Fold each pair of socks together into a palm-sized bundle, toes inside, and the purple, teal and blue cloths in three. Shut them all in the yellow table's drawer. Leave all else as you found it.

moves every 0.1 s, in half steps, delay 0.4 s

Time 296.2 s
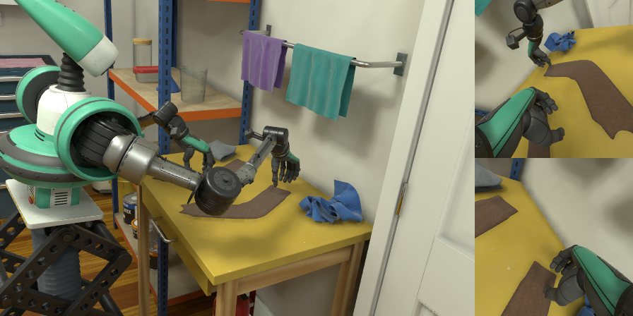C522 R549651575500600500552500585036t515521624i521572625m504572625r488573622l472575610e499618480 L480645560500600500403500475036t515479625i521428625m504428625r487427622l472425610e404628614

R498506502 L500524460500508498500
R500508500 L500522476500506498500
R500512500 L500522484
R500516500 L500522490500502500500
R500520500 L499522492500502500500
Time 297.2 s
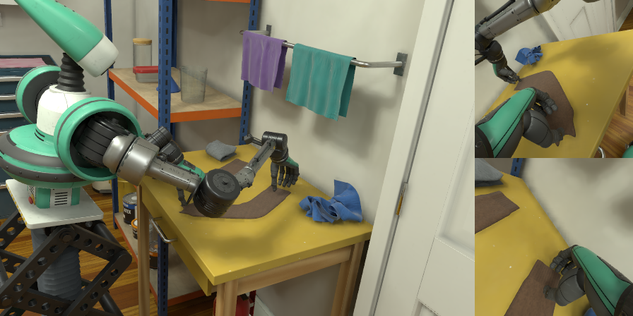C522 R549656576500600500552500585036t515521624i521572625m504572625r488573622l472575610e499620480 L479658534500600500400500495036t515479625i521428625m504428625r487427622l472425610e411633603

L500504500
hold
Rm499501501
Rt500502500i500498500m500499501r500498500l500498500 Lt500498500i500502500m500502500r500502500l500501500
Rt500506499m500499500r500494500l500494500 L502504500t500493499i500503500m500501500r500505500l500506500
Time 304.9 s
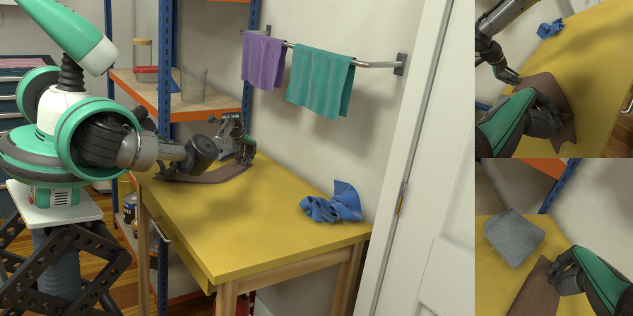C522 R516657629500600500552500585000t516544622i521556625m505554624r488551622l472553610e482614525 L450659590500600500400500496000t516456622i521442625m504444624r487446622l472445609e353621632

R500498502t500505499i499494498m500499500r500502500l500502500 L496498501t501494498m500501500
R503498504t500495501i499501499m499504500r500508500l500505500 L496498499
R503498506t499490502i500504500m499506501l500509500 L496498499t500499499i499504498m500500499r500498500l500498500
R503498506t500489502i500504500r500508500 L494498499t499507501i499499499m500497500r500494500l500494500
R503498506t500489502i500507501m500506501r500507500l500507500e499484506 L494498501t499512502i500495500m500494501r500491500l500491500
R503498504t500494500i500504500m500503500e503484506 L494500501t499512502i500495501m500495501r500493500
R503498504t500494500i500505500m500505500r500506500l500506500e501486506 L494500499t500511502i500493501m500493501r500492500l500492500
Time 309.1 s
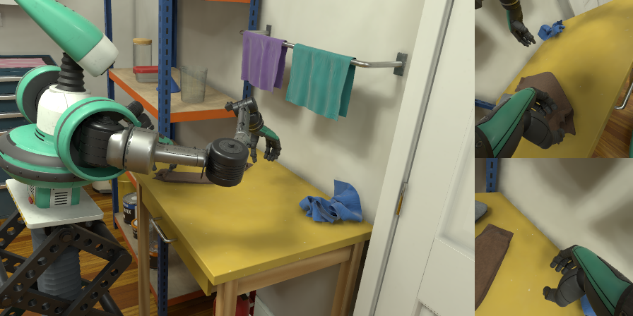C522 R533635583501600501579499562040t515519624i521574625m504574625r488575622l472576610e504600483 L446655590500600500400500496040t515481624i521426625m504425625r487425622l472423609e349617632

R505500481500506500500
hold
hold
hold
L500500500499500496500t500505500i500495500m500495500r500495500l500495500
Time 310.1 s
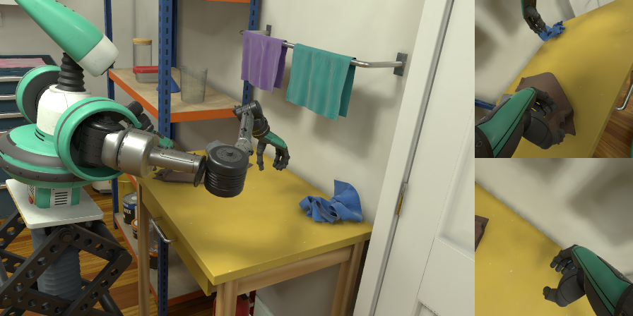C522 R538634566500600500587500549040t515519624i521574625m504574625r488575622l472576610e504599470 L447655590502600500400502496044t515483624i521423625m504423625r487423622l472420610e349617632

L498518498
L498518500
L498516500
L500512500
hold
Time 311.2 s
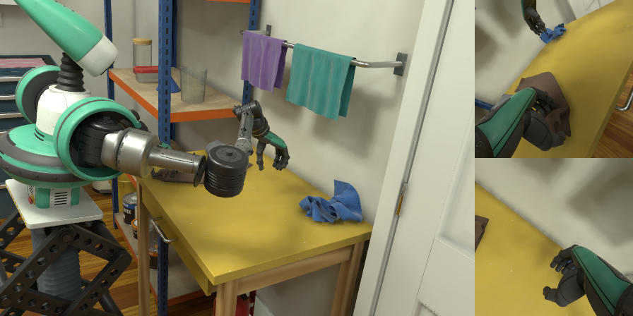C522 R538634566500600500587500549040t515519624i521574625m504574625r488575622l472576610e504599470 L447661590508600501400508496050t514486624i521421625m504420625r487420622l472418609e345618631

L504508501t502487498i500505499m500502499r500504500
L506506501t502482497i500507499m500504499l500502500
L506506501t501488499r500503500l500502500
L506504499500500498500t501489499i500506500m500505500r500503500l500503500
L504502499t500491499i500507499m500505500r500505500l500505500
Lt500492498i500507499m500505500r500504500l500505500
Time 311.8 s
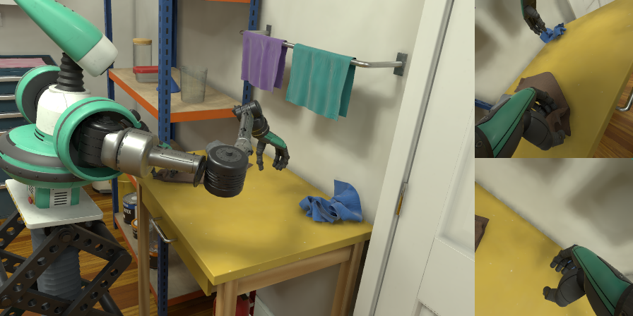C522 R538634566500600500587500549040t515519624i521574625m504574625r488575622l472576610e504599470 L448661590508600501400508496042t515481624i521425625m504423625r487426622l472424609e345618631

L502502500t500493498i500507499m500505500r500505500l500505500
L504502499i500506500m500505500r500504500l500504500
Lt500496500r500504500l500504500
L504502499t500496500i500505500m500504500r500504500l500504500
Li500505499m500503500r500504500l500504500
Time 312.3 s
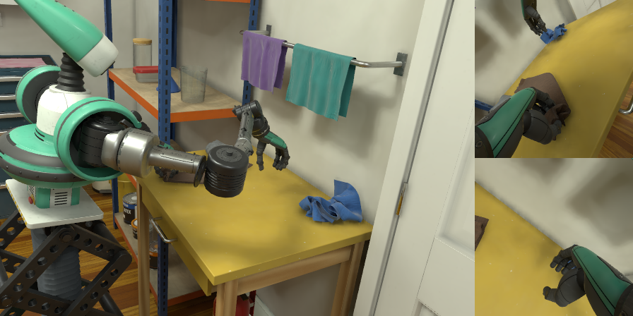C522 R538634566500600500587500549040t515519624i521574625m504574625r488575622l472576610e504599470 L449661590509600500400509496017t516464621i521433624m504430624r487431622l472429609e346619631

L502502500t501496499i500505499m500504500r500504500l500504500
L502502500t501495499i500505499m500504500r500503500l500503500
L504502499r500503500l500503500
L504502499t501495499i499505499m500503500
L504502499t501494498i499505499m500503500r500503500l500502500
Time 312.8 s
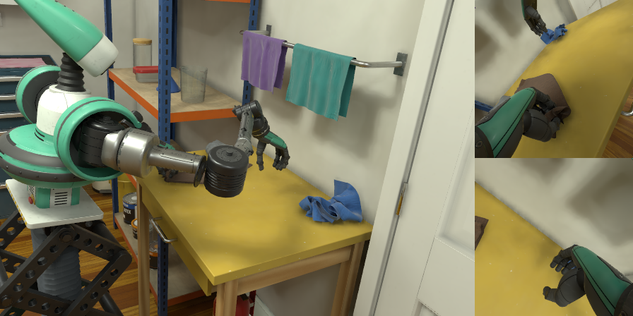C522 R538634566500600500587500549040t515519624i521574625m504574625r488575622l472576610e504599470 L450661590509600500401509496006t516458621i521439624m504436624r487437622l472435610e347620631

Li500506499l500502500
Lt501493497m500503499r500502500l500502500
Lt501492497i500506498r500502500l501502500
L500504500i499506498
hold
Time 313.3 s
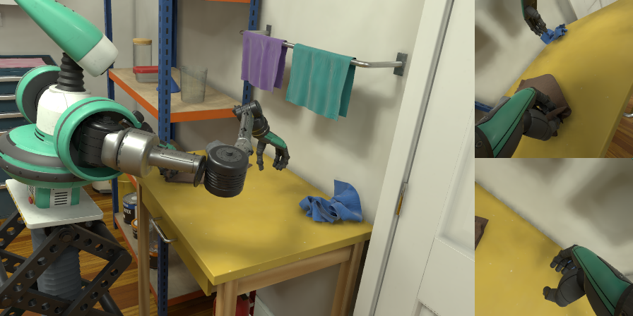C522 R538634566500600500587500549040t515519624i521574625m504574625r488575622l472576610e504599470 L451661590509600501400509496002t516458621i521441624m504440624r487442622l472439610e348621631

hold
L502494502500498502500
L506482501500494502500
L512466502500490502500i500507498l500501500
L516452502500488502500m501503500
L525448502498488502500
L529450504498486502500t501491497r500501500
L537452506501484504500m500503499e565500504
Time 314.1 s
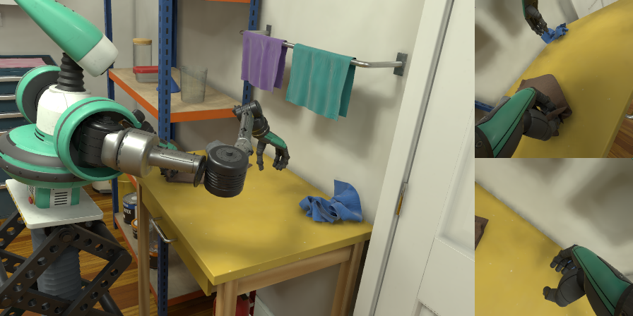C522 R538634566500600500587500549040t515519624i521574625m504574625r488575622l472576610e504599470 L452660590508600501401508494001t516458621i520442625m504441624r487444622l473442609e350621631

L543454506501484504500i500507498l500501500e573498503
L548460507499484504500t501490497r500501500
L548466509498484502500m500504499
L550470513500482502500i499508497
L551474517500482502500t501490496i499509497r500501500l500501500
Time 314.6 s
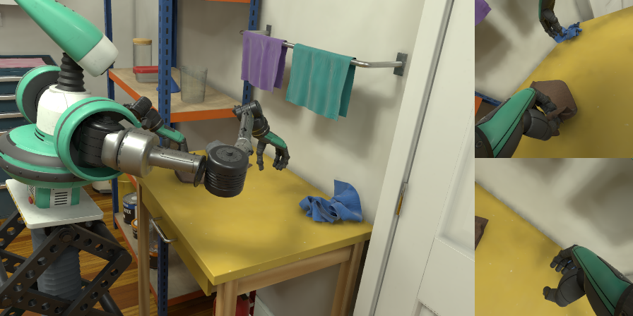C522 R538634566500600500587500549040t515519624i521574625m504574625r488575622l472576610e504599470 L458649591506600501402506483001t516458622i521442625m504442625r487445622l473443609e362622632

L553476518500482502500t501489496m500505498
L554480520498480502500
L554484522498480502500r500501500
L554490524500480502500i500510497l500501500
L553496526500478502500
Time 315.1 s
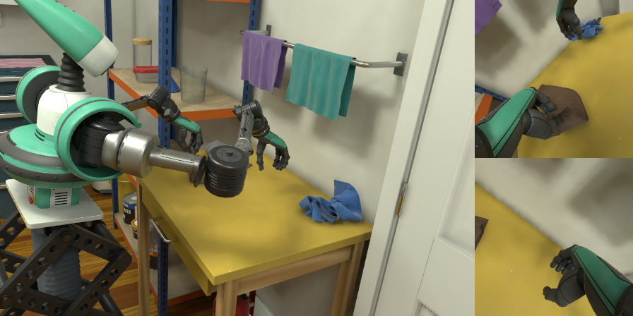C522 R538634566500600500587500549040t515519624i521574625m504574625r488575622l472576610e504600470 L470640593503600501405503468001t516458622i521442625m504442625r487446622l473444609e381622630

L551504527498478502500
L549512529498476502500r500501500
L547520531498476502500t501488495
L545526532498476502500
L543530530496476503500e532492481
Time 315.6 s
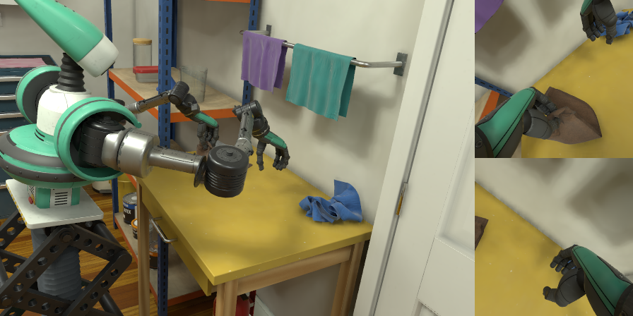C522 R538634566500600500587500549040t515519624i521574625m504574625r488575622l472576610e504600470 L486636600499600500413499450001t515458623i522442626m504442625r487447622l473445609e395619626

L541532528496478503500
L537532529498480502500
L532538527498480502500
L530540528496482501500
L527544528496484501500
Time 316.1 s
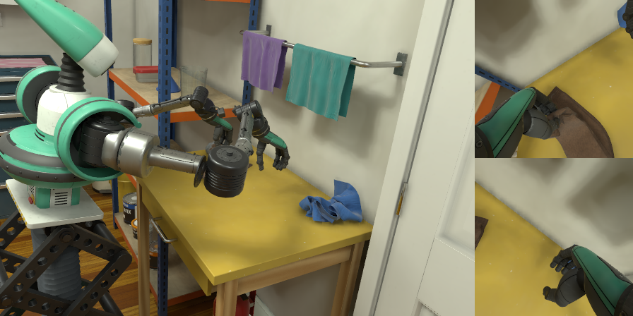C522 R538634566500600500587500549040t515519624i521574625m504574625r488575622l472576610e504599470 L498641608496600497426495433001t515458623i522442626m504442625r487448622l473446609e404618621

L522544527496484503500
L515536520498488502500
L510524513500492500500
hold
L502502500
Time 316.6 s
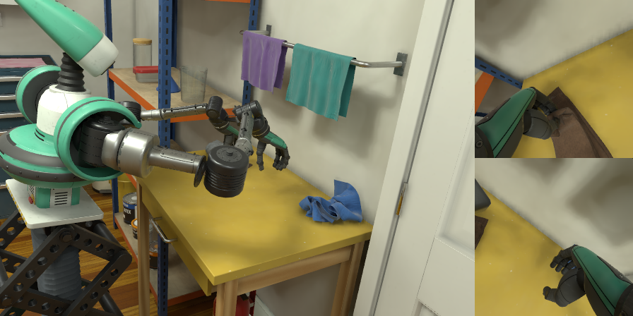C522 R538634566500600500587500549040t515519624i521574625m504574625r488575622l472576610e504599470 L506652615495600493439491422001t515458623i522442626m504442625r487448622l473446609e411618615

hold
L500500500
hold
L500498502t501492498i499507498m500504499r500499500l500499500
L502498502t500501500i499501499m500500499r500494500l500495500
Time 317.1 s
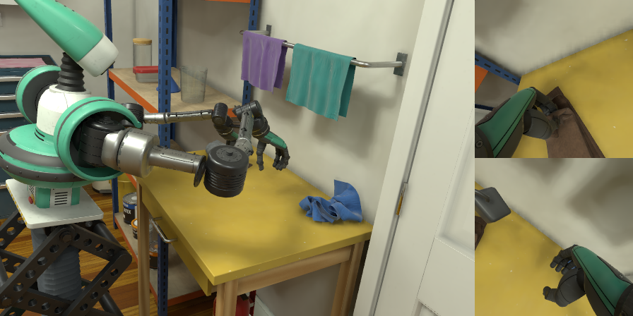C522 R538634566500600500587500549040t515519624i521574625m504574625r488575622l472576610e504599470 L509657618494599491444490418001t515458623i522442626m504442625r487448622l473446609e413618613

L503498504t500507502i499498500m500498500r500492500l499492500
L503498504t500507502l500494500
L503498504t500511501i500494500m500495500r500493500l500493500
L503498504t500505500i500498500m500498500r500497500l500497500
Lt500507500i500494500m500494500r500494500l500494500
L501498504t500501500i500498500m500498500r500498500l500498500
L503500504t500506500i500494500m500494500r500494500l500494500
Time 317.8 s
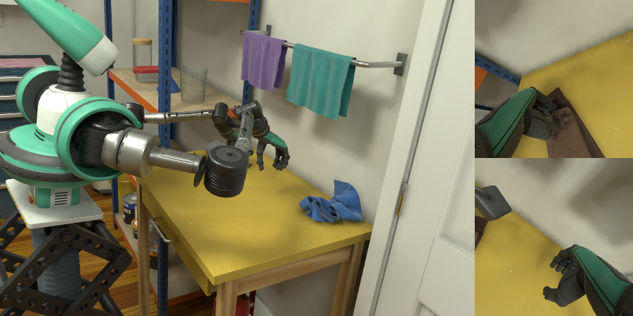C522 R538634566500600500587500549040t515519624i521574625m504574625r488575622l472576610e504599470 L509657619494599491444490418007t515463624i521441625m504441625r487441622l472439609e414618612

L503500504t500502500i500498500m500498500r500498500l500498500
L503498504t500507500i500493500m500493500r500493500l500493500
Lt500502500i500498500m500498500r500498500l500498500
L503498504t500507500i500494500m500494500r500493500l500493500
L503498504i500495500m500495500
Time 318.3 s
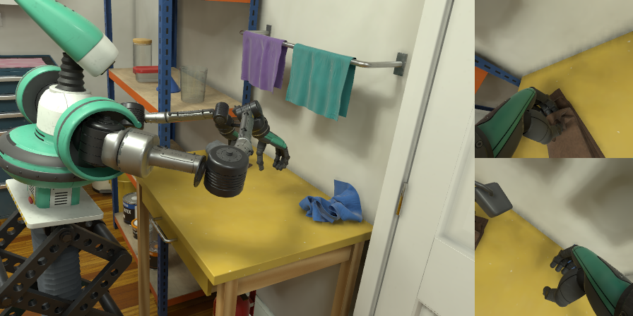C522 R538634566500600500587500549040t515519624i521574625m504574625r488575622l472576610e504599470 L510657620494599491444490418020t515471624i521436625m504435625r487435622l472433610e414618612

L503490504i500496500
L502482502
L500468500
L497460496500502500500
L490456489504506497500
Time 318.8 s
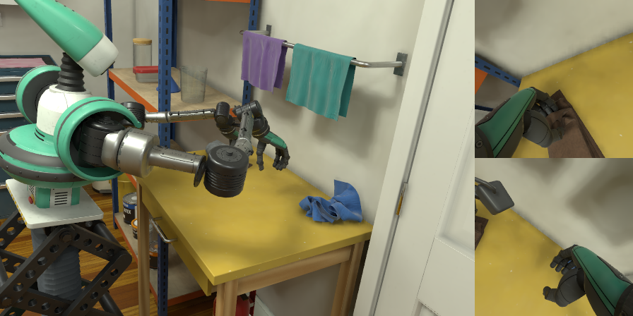C522 R538634566500600500587500549040t515519624i521574625m504574625r488575622l472576610e504599470 L511657621494599491444490418034t515478624i521429626m504429625r487428622l472426610e415617612

L481458481509512493500
L468468462513520490500e461510534
L455482446515526490500t501502500i500498500m500498500r500498500l500498500
L445496433514528488500t501504500i500496500m500496500r500496500l500496500
L443504430512528488500
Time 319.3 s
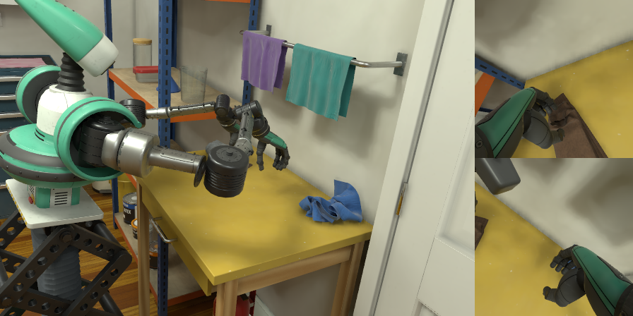C522 R538634566500600500587500549040t515519624i521574625m504574625r488575622l472576610e504599470 L510649620495600492442491419040t514480624i521426626m504425625r487425622l472423610e415615613

L447514433510528488500t500503500
L457518442509524491500
L475514465503514495500
L492506487500506498500
hold
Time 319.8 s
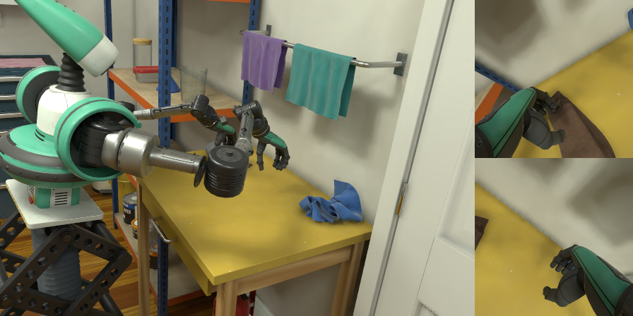C522 R538634566500600500587500549040t515519624i521574625m504574625r488575622l472576610e504600470 L500645607506600505426508433046t515483624i521423626m504422625r487422622l472420610e402620621

L500500500500500500500
L500498500
hold
L495504495500502500500
L488512490502506498500e485500508
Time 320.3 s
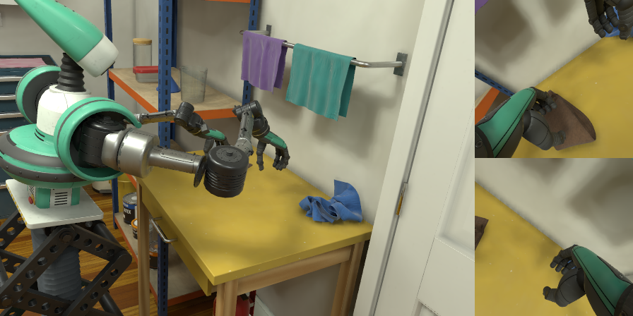C522 R538634566500600500587500549040t515519624i521574625m504574625r488575622l472576610e504600470 L494647599512599508419514443048t515485624i521422626m504421625r487421622l472420610e396624623

L479522483503512495500
L475528480503514495500
L481530483502510498500
L490528489
L495528495500502500500
L495526497500502500500
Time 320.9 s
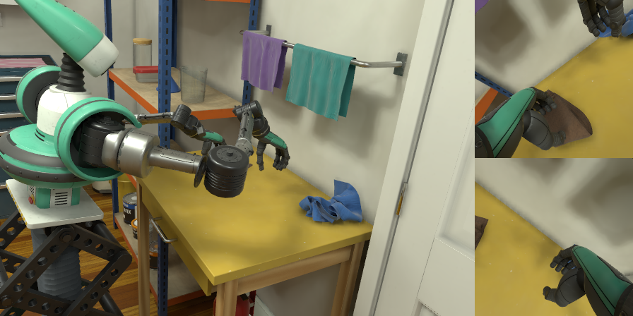C522 R538634566500600500587500549040t515519624i521574625m504574625r488575622l472576610e504600470 L492649597513599509417516446048t515485624i521422626m504421625r487421622l472420610e393624624

L498524498500502500500
L498520498
L498514500
L500508500
hold
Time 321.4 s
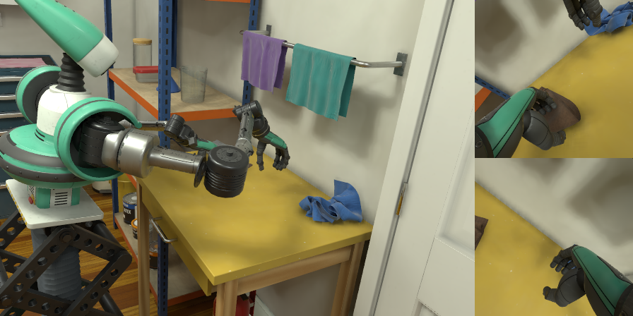C522 R538634566500600500587500549040t515519624i521574625m504574625r488575622l472576610e504600470 L489657594515598509415517451048t515485624i521422626m504421625r487421622l472420610e389628624

hold
L500502500
hold
hold
L502504500t500499500i500501500r500503500l500502500
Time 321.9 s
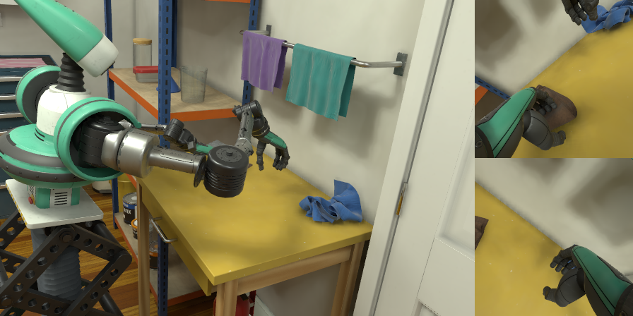C522 R538634566500600500587500549040t515519624i521574625m504574625r488575622l472576610e504600470 L489660594515598509414517451048t515485624i521422626m504421625r487421622l472420610e388629623

L502504502t500494500i500503500m500501500r500506500l500506500
L502504502t501489499i500506499m501503500
L505504503t501488498
L505504503t501485497i500508499m500505499r500503500l500503500
L504502501t501491498m500504499r500503500l500503500
L502500502t501489498i500508499m500505499r500504500l500503500
L502500502t501492499i500507499m500505500r500504500l500504500
L502500502t500493499i500506499m500505500r500504500
L502500502t500495499i500506499m500505500r500504500l500504500
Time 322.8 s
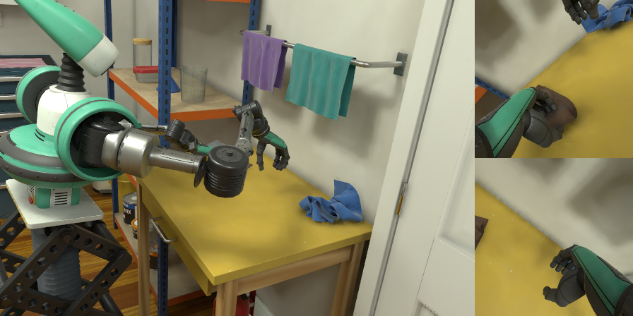C522 R538634566500600500587500549040t515519624i521574625m504574625r488575622l472576610e504600470 L490661595515599509414517451031t515473623i521428625m504425625r487427622l472426610e388629623

L502500502t500496499i500506499m500505500r500504500l500504500
L502500502t500496499r500504500l500504500
L502500502t500496499i500505499m500503500l500504500
L504500501t500495499i500505499m500503499r500503500
Lm500503499l500503500
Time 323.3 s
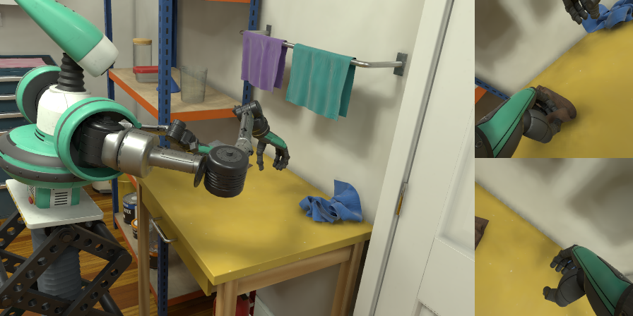C522 R538634566500600500587500549040t515519624i521574625m504574625r488575622l472576610e504600470 L490661595515598509415517451012t516461621i521436624m504432624r487433622l472431610e389629623

L502500502i499505499r500502500
L502500502t500495498m500503500r500502500
L504502501t500494498i500505499l501501500
L504502501i500505499r500502500l501501500
L502500502i500506499m500502500l500502500
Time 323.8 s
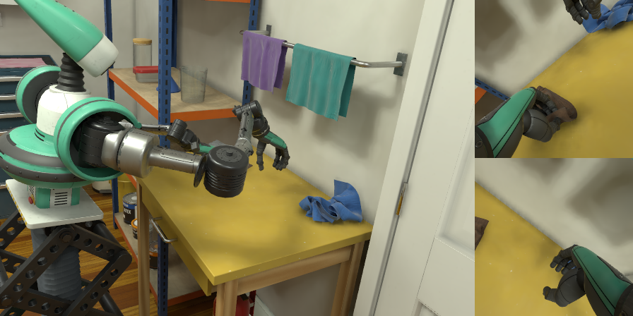C522 R538634566500600500587500549040t515519624i521574625m504574625r488575622l472576610e504600470 L491661596515598509415517451006t517459621i521440624m504436624r487438622l472436610e389629623

L502500502t500493498m500502500r500502500
Lm500503500
Lt500492497i500506498l500501500
Lt500491497m500503499r500502499l500501500
Li500507498l500502500
